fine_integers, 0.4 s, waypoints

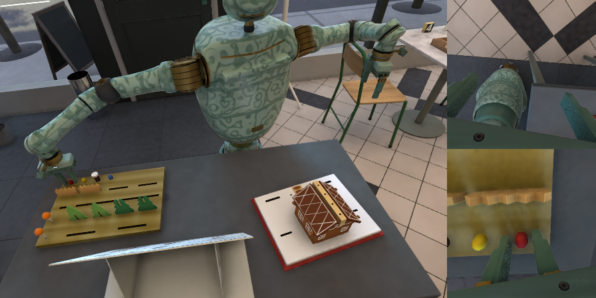R -10 -772 15, 0 0 -100, -18 -98 0, 28. L 298 433 200, 0 0 -100, 88 -48 0, 110. Base. Camera 869 -467 763, -67 28 -69, 45 89 -7
-1024,-77150,1482,-31267,2778,40,2766,29756,43283,20008,-27019,-16002,66,11000,0,0,0

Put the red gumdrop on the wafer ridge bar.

-1029,-77149,1511,-31255,2781,-92,1366,29782,43295,19990,-27019,-16001,68,11000,-9,-2,0
